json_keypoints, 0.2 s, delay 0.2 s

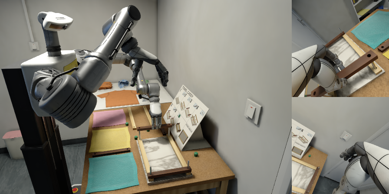R 499 -260 515, 0 0 -100, 100 0 0, 104, tips 9 -10 133, 25 112 135, 7 113 135, -11 113 131. L 543 68 116, -1 -1 -100, -12 99 -1, 19, tips 16 -34 134, 25 -69 135, 6 -69 135, -11 -69 131. Base. Camera 465 -1010 771, 3 92 -39, 100 -4 -2
{"right": {"points": [499.2, -259.8, 635.1, 437.1, -259.6, 515.2, 560.8, -259.5, 514.9], "thumb": [8.8, -10.0, 133.1], "index": [24.9, 112.2, 134.9], "middle": [6.5, 112.7, 135.3], "ring": [-11.4, 113.1, 131.4]}, "left": {"points": [544.7, 69.0, 236.4, 541.0, 87.6, 116.2, 545.6, 48.4, 116.5], "thumb": [15.7, -33.5, 134.3], "index": [25.1, -69.1, 135.1], "middle": [6.0, -69.3, 135.1], "ring": [-10.7, -68.7, 131.3]}, "base": [0.0, 0.0, 0.000]}

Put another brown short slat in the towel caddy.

{"right": {"points": [499.2, -259.6, 635.1, 437.0, -259.4, 515.3, 560.7, -259.3, 515.0]}, "left": {"points": [543.0, 68.9, 233.1, 541.3, 80.6, 113.1, 544.3, 56.4, 113.1], "thumb": [13.7, -44.0, 131.3], "index": [24.5, -63.6, 133.5], "middle": [5.9, -66.0, 133.9], "ring": [-10.6, -66.0, 130.5]}}
